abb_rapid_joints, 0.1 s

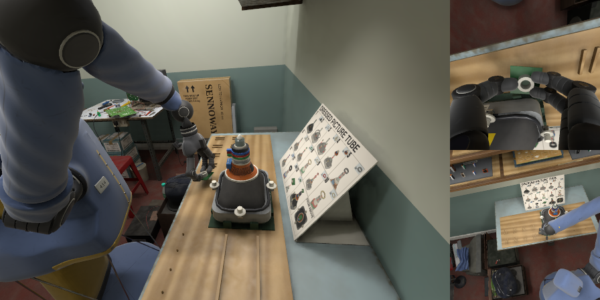R joints 146 24 -117 132 -66 30 134, 547 -96 46, 15 -14 -98, 56 83 -3, 20, tips 0 -23 158, 15 19 160, -15 19 160. Torso joints 329. Base. Camera 546 -787 522, 12 87 -48, 98 -18 -8
MoveAbsJ [145.9,24.3,-117.4,132.2,-66.0,29.5,134.5], vmax, fine, tool0;
g_MoveTo 20.2;
Set_thumb [0.0,-23.4,158.0];
Set_index [15.2,19.4,159.9];
Set_middle [-15.2,19.3,160.0];
Set_torso [329.3];
Set_base [0.0,0.0,0.0];

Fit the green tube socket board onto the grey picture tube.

MoveAbsJ [146.9,22.9,-117.6,130.3,-65.4,31.3,121.7], vmax, fine, tool0;
g_MoveTo 5.7;
Set_thumb [0.0,-18.3,156.2];
Set_index [15.2,15.8,158.2];
Set_middle [-15.2,15.8,158.2];
